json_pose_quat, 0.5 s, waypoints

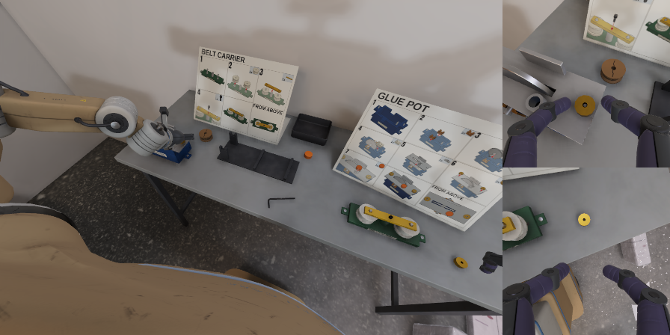R 338 -429 984, 20 -14 -97, -40 -91 5, 39, tips 0 -28 146, 0 28 146. L 450 460 953, 65 32 -69, 44 -90 1, 36, tips 0 26 146, 0 -26 147. Base. Head 23 53. Camera 85 29 1440, 56 24 -80, 39 -92 0
{"right": {"position": [0.338, -0.429, 0.984], "rotation": [0.049, 0.971, -0.203, 0.115], "gripper": 0.039, "thumb": [0.000, -0.028, 0.146], "index": [0.000, 0.028, 0.146]}, "left": {"position": [0.450, 0.460, 0.953], "rotation": [0.086, -0.895, -0.209, -0.385], "gripper": 0.036, "thumb": [0.000, 0.026, 0.146], "index": [0.000, -0.026, 0.147]}, "base": [0.000, 0.000, 0.000], "head": [0.399, 0.920]}

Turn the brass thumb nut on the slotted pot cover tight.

{"right": {"position": [0.338, -0.429, 0.985], "gripper": 0.040, "thumb": [0.000, -0.029, 0.146]}, "left": {"position": [0.451, 0.463, 0.956], "rotation": [0.014, -0.911, -0.379, -0.160], "index": [0.000, -0.027, 0.147]}}
